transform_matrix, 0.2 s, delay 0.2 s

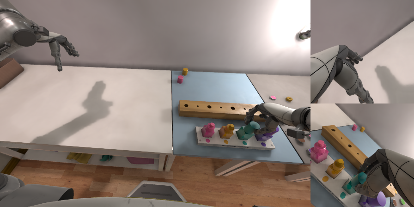R 400 -361 111, 0 0 -100, 98 20 0, 27, tips 14 25 134, 25 68 135, 6 70 134, -11 47 60. L 608 440 235, 0 0 -100, -100 0 0, 104, tips 9 10 133, 25 -112 135, 6 -113 135, -11 -113 131. Base. Camera 131 6 540, 64 5 -77, 7 -100 0
right matrix: -0.205 0.979 0.003 0.400 0.979 0.205 -0.001 -0.361 -0.001 0.002 -1.000 0.111; gripper: 0.027; thumb: 0.014 0.025 0.134; index: 0.025 0.068 0.135; middle: 0.006 0.070 0.134; ring: -0.011 0.047 0.060
left matrix: 0.001 -1.000 -0.003 0.608 -1.000 -0.001 0.000 0.440 0.000 0.003 -1.000 0.235; gripper: 0.104; thumb: 0.009 0.010 0.133; index: 0.025 -0.112 0.135; middle: 0.006 -0.113 0.135; ring: -0.011 -0.113 0.131
base: 0.000 0.000 0.000

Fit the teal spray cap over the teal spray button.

right matrix: -0.196 0.981 0.001 0.400 0.981 0.196 -0.001 -0.361 -0.001 0.001 -1.000 0.104; gripper: 0.029; thumb: 0.014 0.024 0.134; index: 0.025 0.069 0.135; middle: 0.005 0.071 0.135; ring: -0.011 0.046 0.061
left matrix: 0.001 -1.000 -0.002 0.608 -1.000 -0.001 -0.001 0.440 0.001 0.002 -1.000 0.235
